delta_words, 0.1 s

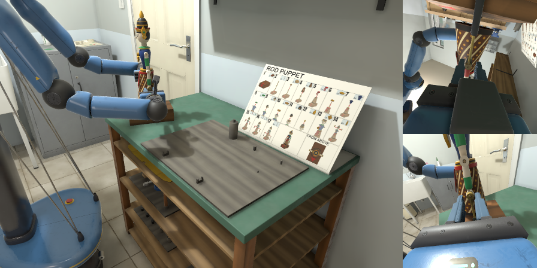R -217 360 1104, -27 0 96, 96 0 27, 26. L -264 359 1268, 28 0 -96, 96 -1 28, 26. Base. Camera 520, 0 45 89, 100 0 0

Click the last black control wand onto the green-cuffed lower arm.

R left 2 away 6 L right 2 near 7 B500500500
